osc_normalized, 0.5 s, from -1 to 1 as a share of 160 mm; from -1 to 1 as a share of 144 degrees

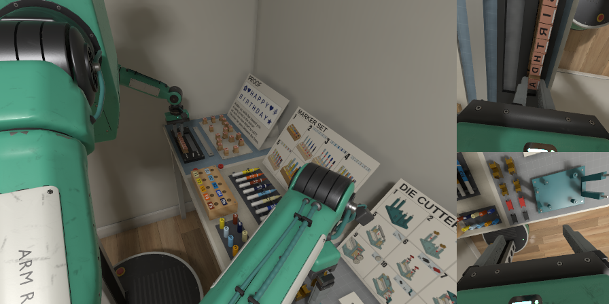R 405 -423 267, 0 0 -100, 0 -100 0, 110. L 333 505 39, -1 -1 -100, -100 -5 1, 19. Base. Camera 187 -626 740, 28 76 -59, 94 -34 1

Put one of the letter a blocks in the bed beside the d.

[0.000, 0.000, 0.000, 0.000, 0.000, 0.000, -1.00, 0.001, -0.025, -0.069, 0.000, 0.000, 0.000, 1.00, 0.000, 0.000, 0.000]
